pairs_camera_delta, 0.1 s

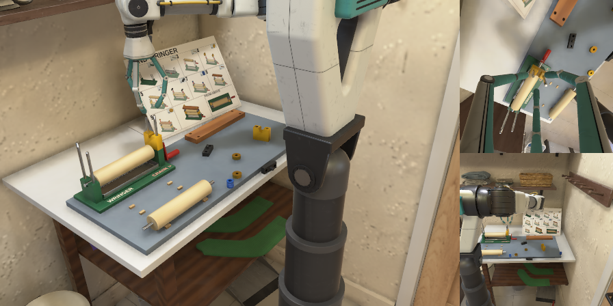R -238 -136 1247, 5 87 48, 78 27 -57, 41, tips 0 -27 199, 23 14 199, -23 14 199. Base. Camera 706, -3 -87 -49

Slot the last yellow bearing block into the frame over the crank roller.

position x=+17 y=-12 z=+3 rotation rx=-0.1 ry=-0.9 rz=-0.5 grip=+1 thumb thumb_x=+0 thumb_y=+0 thumb_z=+0 index index_x=+0 index_y=+0 index_z=+0 middle middle_x=+0 middle_y=+0 middle_z=+0 | base forward=+0 left=+0 turn_left=+0.0
